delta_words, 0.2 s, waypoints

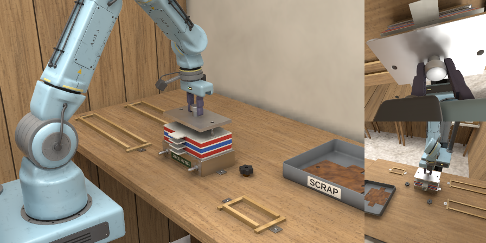R 5 473 1383, 0 100 0, 58 0 -82, 31. Base. Camera 634, -2 35 94, 100 5 0

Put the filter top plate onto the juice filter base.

R down 7 tipaway 0 close 31 B500500500
